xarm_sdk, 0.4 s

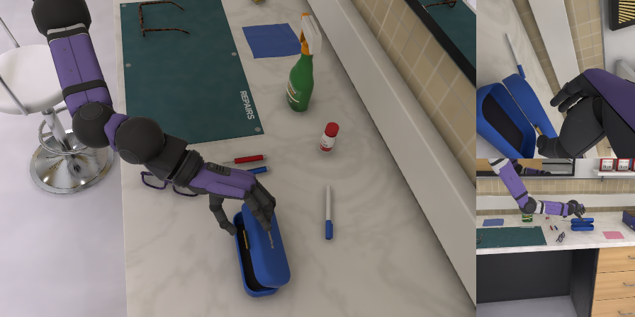R 567 312 104, 58 24 -78, 3 95 31, 46, tips 15 16 122, 21 77 123, 4 77 123, -12 78 120, -27 79 107. Base. Camera 865 204 721, -57 15 -81, 21 98 4
arm.set_servo_cartesian([567.5, 312.2, 103.8, 158.3, 32.8, 166.1])
arm.set_gripper_position(422)
arm.move_thumb(15.3, 15.6, 122.2)
arm.move_index(21.0, 76.8, 123.1)
arm.move_middle(3.6, 76.8, 123.0)
arm.move_ring(-12.3, 78.0, 119.9)
arm.move_little(-27.4, 79.4, 106.9)
base.move(0.0, 0.0, 0.0)

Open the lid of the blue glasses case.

arm.set_servo_cartesian([581.1, 313.8, 90.6, 144.1, 27.6, 159.7])
arm.set_gripper_position(337)
arm.move_thumb(15.3, 22.6, 121.2)
arm.move_index(21.0, 71.1, 123.1)
arm.move_middle(3.7, 73.4, 123.0)
arm.move_ring(-12.3, 76.0, 119.9)
arm.move_little(-27.9, 77.4, 107.5)
